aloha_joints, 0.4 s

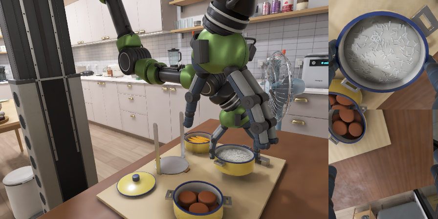R joints -15 65 16 15 -113 29, 696 -36 265, 7 -4 -100, 98 -19 8, 126, tips 0 -75 146, 12 74 147, -12 74 147. L joints -5 16 72 -26 -55 -137, 624 213 85, 0 0 -100, 88 48 0, 109, tips 0 62 147, 12 -63 148, -12 -64 148. Torso joints 812. Base. Camera 831 -320 383, -64 72 -27, 76 65 -6
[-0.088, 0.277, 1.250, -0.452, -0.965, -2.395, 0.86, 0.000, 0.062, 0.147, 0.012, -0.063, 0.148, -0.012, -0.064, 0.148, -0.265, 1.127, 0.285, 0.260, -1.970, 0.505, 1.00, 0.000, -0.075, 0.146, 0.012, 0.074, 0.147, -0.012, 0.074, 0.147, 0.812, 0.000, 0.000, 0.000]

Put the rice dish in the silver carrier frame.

[-0.207, 0.095, 1.791, -0.492, -1.379, -2.366, 0.75, 0.000, 0.042, 0.149, 0.012, -0.046, 0.150, -0.012, -0.045, 0.150, -0.297, 0.825, 0.734, 0.458, -1.780, 1.132, 1.00, 0.000, -0.075, 0.146, 0.012, 0.074, 0.147, -0.012, 0.074, 0.147, 0.812, 0.000, 0.000, 0.000]
